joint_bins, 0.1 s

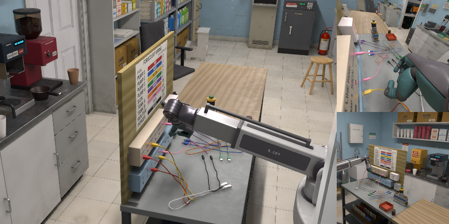R joints 4 102 145 -40 -102 129, 669 -182 211, 37 -23 -90, -67 -74 -9, 10, tips 17 27 104, 17 69 105, 6 36 87, -8 32 78, -18 32 70. Torso joints 628. Base. Camera 293 1397 1028, 24 -89 -40, -96 -27 2

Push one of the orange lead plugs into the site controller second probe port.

134 125 129 127 126 133 27 128 128 128 128 128 128 128 128 128 128 128 128 128 128 128 128 128 128 128
